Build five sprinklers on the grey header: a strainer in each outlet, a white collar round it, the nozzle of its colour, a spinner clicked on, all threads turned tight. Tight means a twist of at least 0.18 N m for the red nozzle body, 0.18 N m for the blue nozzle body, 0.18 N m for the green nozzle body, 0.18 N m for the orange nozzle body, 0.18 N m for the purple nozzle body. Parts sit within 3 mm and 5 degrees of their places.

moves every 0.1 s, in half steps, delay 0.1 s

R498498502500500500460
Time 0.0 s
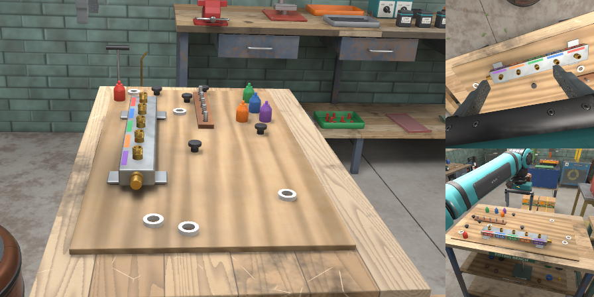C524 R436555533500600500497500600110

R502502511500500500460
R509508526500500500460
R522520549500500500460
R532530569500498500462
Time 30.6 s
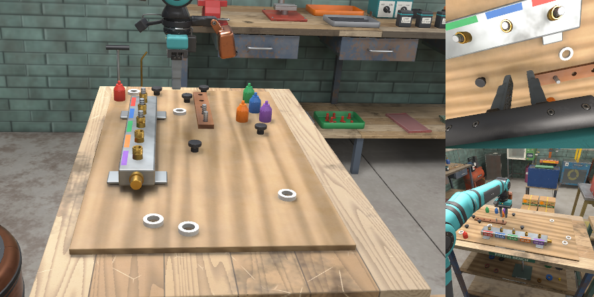C524 R479602576500600500490500599026

R563542591
R555546579
R542546560
R527546541
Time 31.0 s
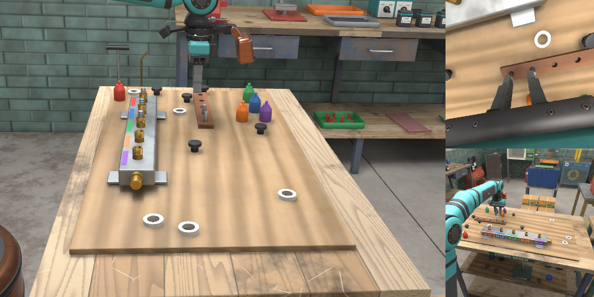C524 R492611594500600500490500599026

R512536523
R504524509
R500512502
hold
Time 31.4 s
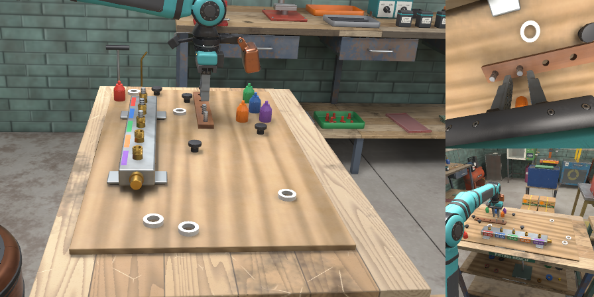C524 R495617598500600500490500599026

hold
hold
R498496498
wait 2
R499496496
hold
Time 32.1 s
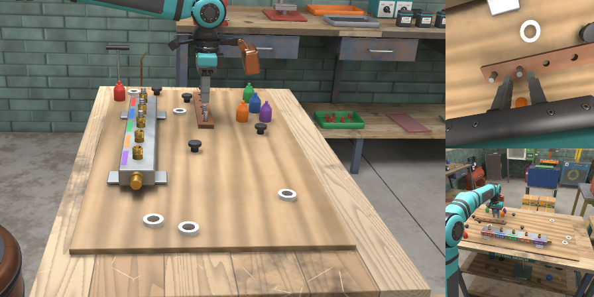C524 R495618598500600500490500599026

hold
hold
R498516500
R498530500
R498534500
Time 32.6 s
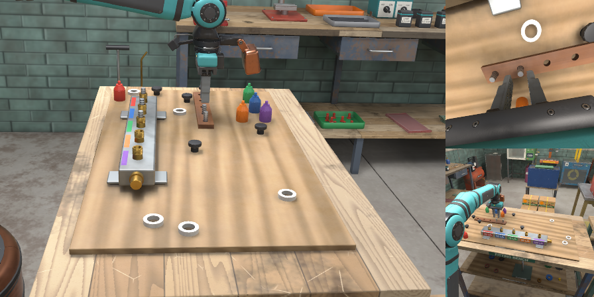C524 R495619597500600500490500599026

R496522499
hold
R498500500
hold
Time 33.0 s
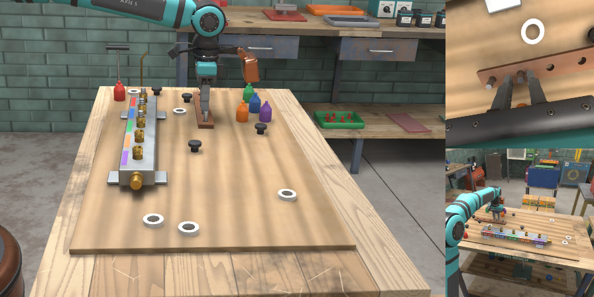C524 R494623597500600500490500599026

R498498500500500500483
R498498500
hold
hold
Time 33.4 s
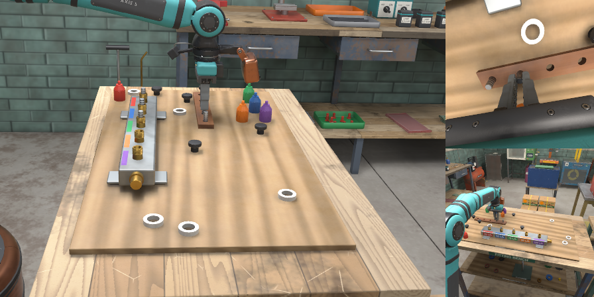C524 R494623598500600500490500599011

R498488498
R498468498
R491448484
R480432462
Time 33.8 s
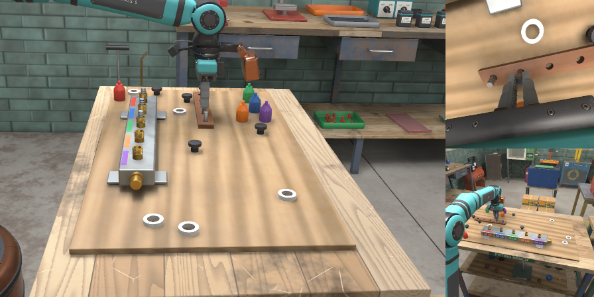C524 R495620597500600500490500599011

R466430431
R456434407
R449442391
R444450382
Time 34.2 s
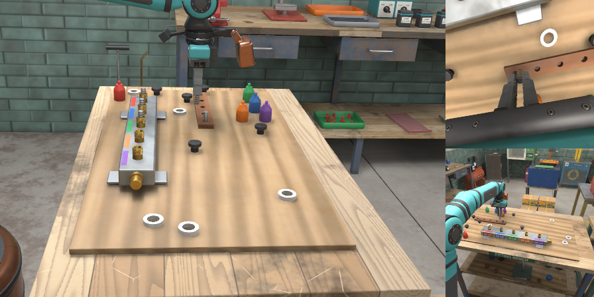C524 R489609585500600500490500599011

R443458380
R443464378
R443468378
R441472376
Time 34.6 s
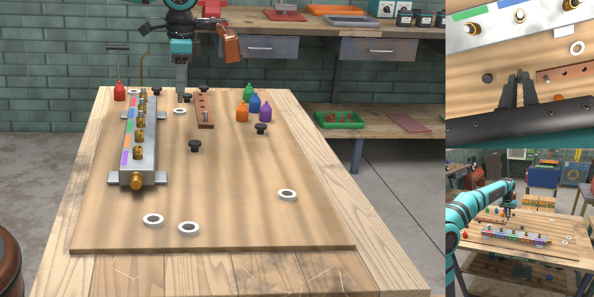C524 R479602564500600501490499599011

R439476375
R439480375
R442488382
R449498391
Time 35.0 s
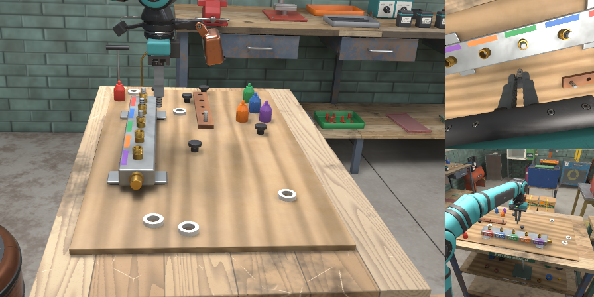C524 R469598542500600501490499599011

R459508413
R469520437
R480526464
R491522482
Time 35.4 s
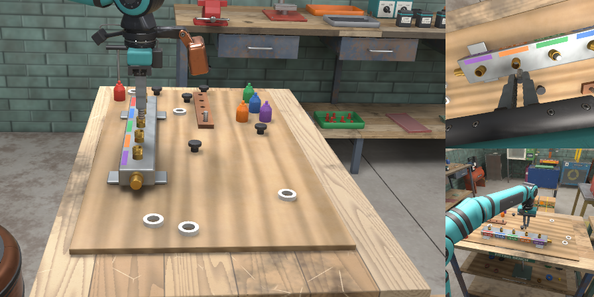C524 R462600527500600501490499599011

R497514495
hold
hold
hold
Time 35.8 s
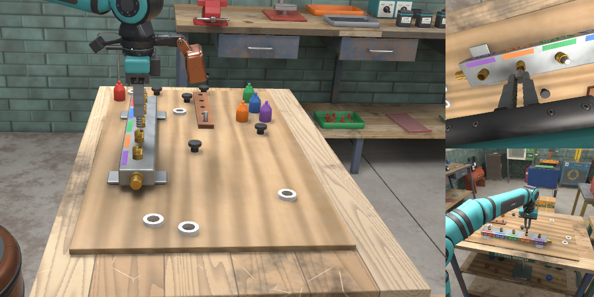C524 R461603526500600500490500599011

hold
hold
R497498504
R497498506
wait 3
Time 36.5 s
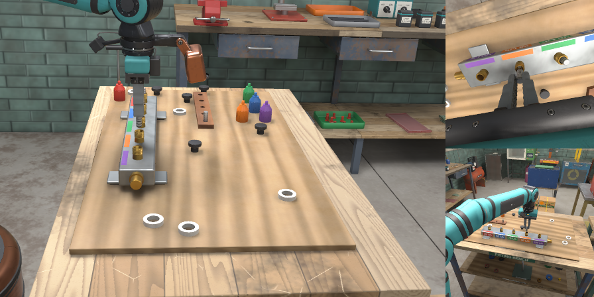C524 R461603526500600500490500599011

R500498502
R500502502
R500506502
R498510502
R498512502
R498512502
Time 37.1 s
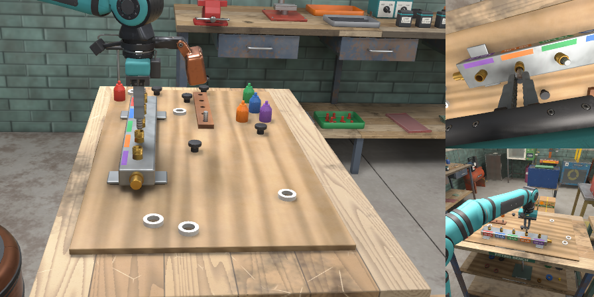C524 R461605526500600500490500599011

R498512502
R498512502
R498512502
R498512502
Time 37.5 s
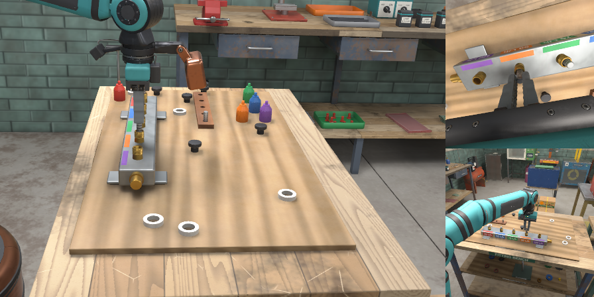C524 R461608526500600500490500599011

R498510502
R498510502
R498512502
R500512502
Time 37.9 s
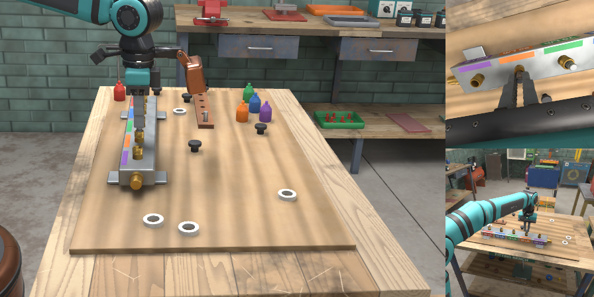C524 R461610526500600500490500599011

R500510502
R498506502
R498502502
hold
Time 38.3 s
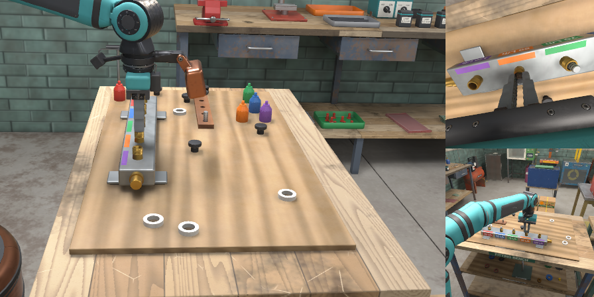C524 R461612526500600500490500599011

hold
R498500502500500500515
hold
hold
hold
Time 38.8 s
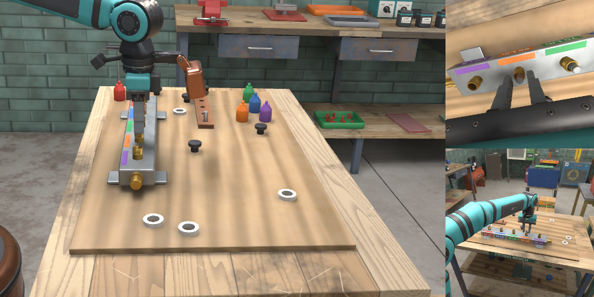C524 R461612526500600500490500599026

R498492502
R500476502
R501458506
R511440520
R521432540
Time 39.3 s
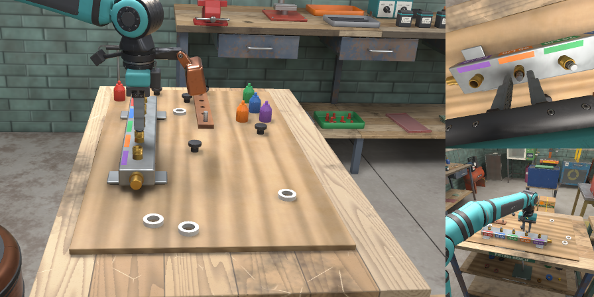C524 R462608527500600500490500599026

R538438568
R549456588
R559478602
R560494606
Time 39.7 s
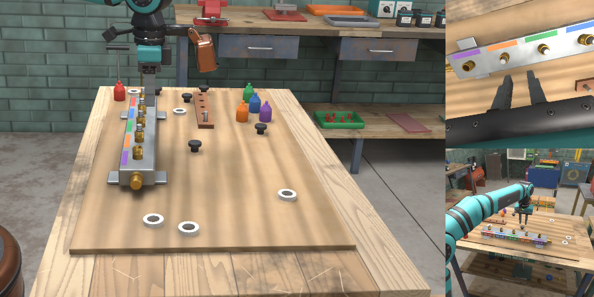C524 R469599539500600500490500599026

R560508608
R560516608
R558524606
R558532604
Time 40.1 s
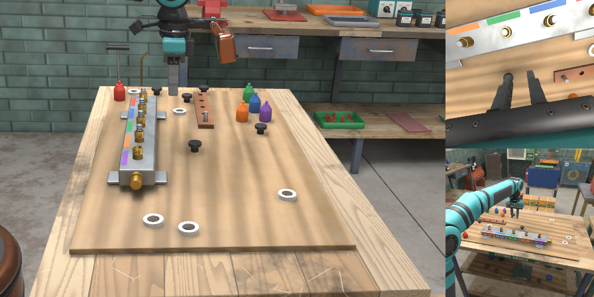C524 R480600557500600500490500599026

R557538602
R555544597
R549546586
R542548573
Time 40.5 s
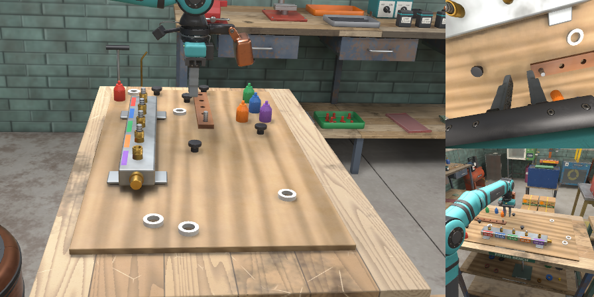C524 R489606573500600500490500599026

R529546552
R516540533
R507530516
R501520506
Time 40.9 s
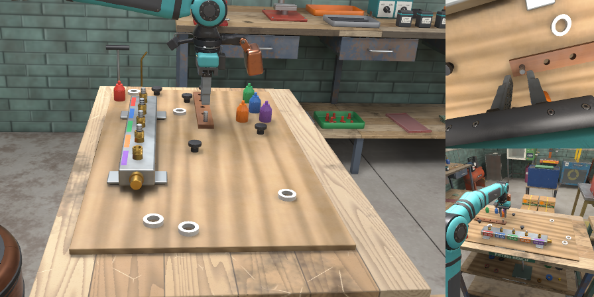C524 R495615584500600500490500599026

hold
hold
hold
hold
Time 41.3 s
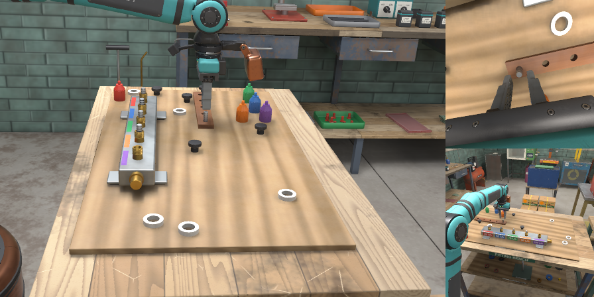C524 R496618584500600500490500599026

hold
R498498498
hold
R498498498
R498496498
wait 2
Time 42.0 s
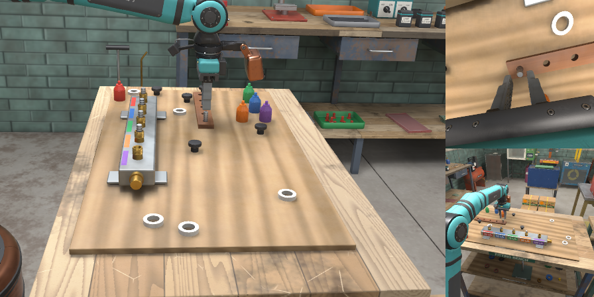C524 R496618584500600500490500599026

R498500500
R498516500
R498530500
R498532500
R498522500
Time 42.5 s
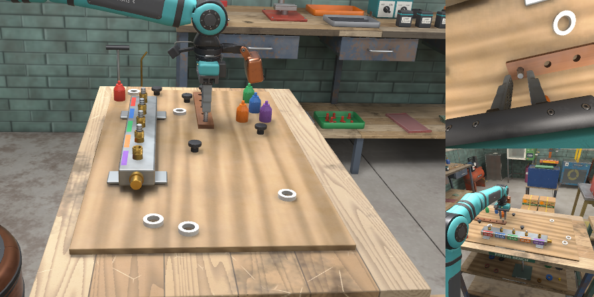C524 R496620584500600500490500599026

hold
R498502500
hold
R498498502500500500483
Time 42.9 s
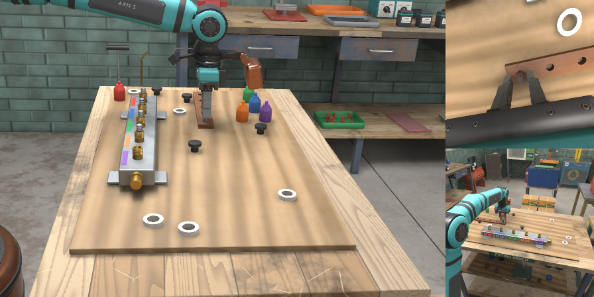C524 R496623584500600500490500599026

hold
hold
hold
R498486498
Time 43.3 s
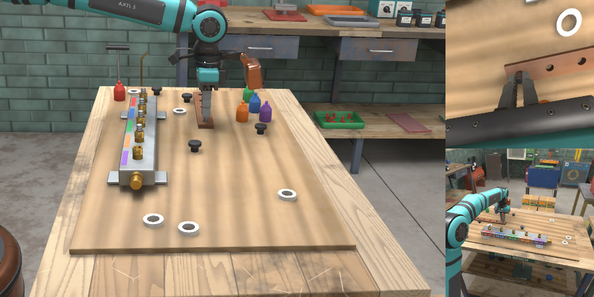C524 R496623584500600500490500599011

R498468498
R494446489
R487426471
R475418445
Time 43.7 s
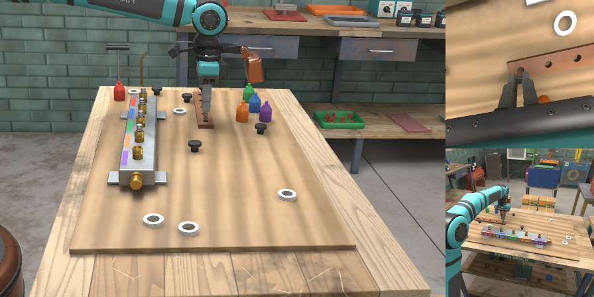C524 R495616582500600500490500599011

R466420419
R458432397
R452442386
R450452381
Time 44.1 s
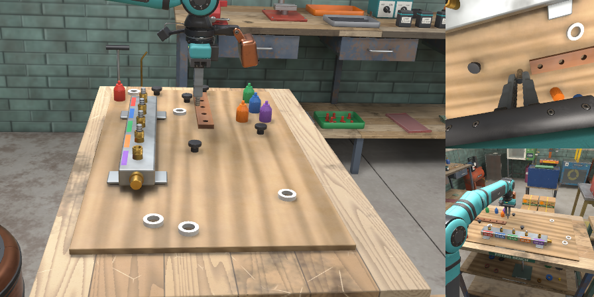C524 R490605569500600501490500599011

R449460379
R449466377
R447472377
R447476377
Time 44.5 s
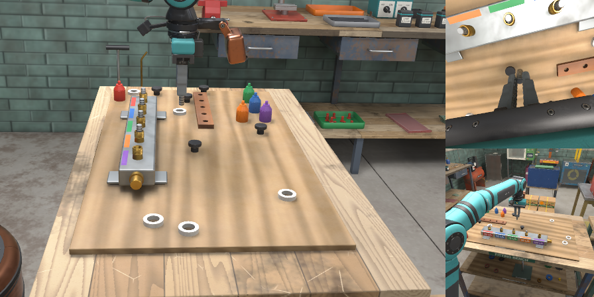C524 R481598547500600501490499599011

R447482377
R448488375
R448494375
R448504381
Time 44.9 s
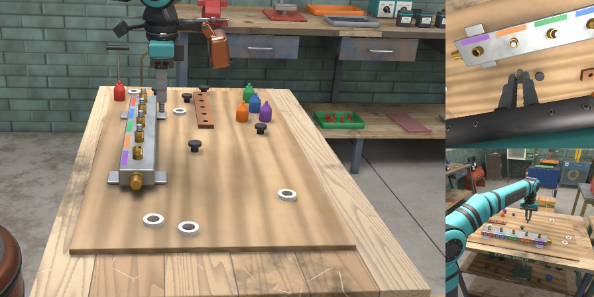C524 R471595522500600501490499599011

R455514392
R464524416
R476534443
R485534471
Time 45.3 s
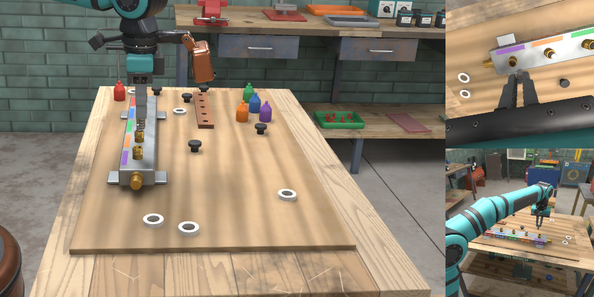C524 R464599506500600501490499599011

R492528488
R496514497
R498504502
hold
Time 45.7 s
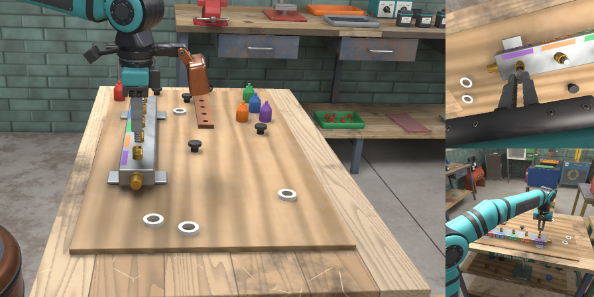C524 R463603504500600500490500599011

hold
hold
hold
hold
R497498504
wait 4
